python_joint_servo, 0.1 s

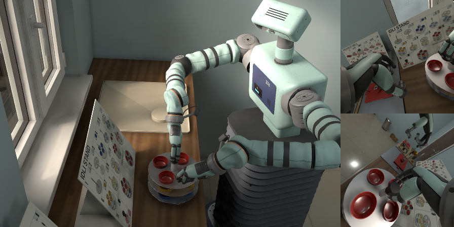R joints 88 18 -63 78 95 -72 24, 503 146 174, 0 -1 -100, 33 94 -1, 28, tips 12 20 104, 19 60 105, 3 60 105. L joints 81 100 -76 112 106 -43 51, 515 329 233, 1 -35 -94, -100 1 -2, 26, tips 13 -13 91, 13 -66 92, 6 -37 63. Torso joints 222. Base. Camera 842 1093 1070, -25 -77 -58, -96 28 5
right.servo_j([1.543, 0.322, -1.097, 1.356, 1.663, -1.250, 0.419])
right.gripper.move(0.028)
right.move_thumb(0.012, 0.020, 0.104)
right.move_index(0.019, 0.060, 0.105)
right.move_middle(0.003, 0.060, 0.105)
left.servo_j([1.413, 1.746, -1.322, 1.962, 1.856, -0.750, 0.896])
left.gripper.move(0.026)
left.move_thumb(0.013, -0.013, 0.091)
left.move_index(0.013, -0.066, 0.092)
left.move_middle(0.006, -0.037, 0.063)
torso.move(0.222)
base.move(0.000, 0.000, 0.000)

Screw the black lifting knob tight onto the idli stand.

right.servo_j([1.618, 0.331, -1.220, 1.478, 1.406, -1.342, 1.182])
right.gripper.move(0.013)
right.move_thumb(0.014, 0.038, 0.099)
right.move_index(0.018, 0.047, 0.102)
right.move_middle(0.003, 0.054, 0.103)
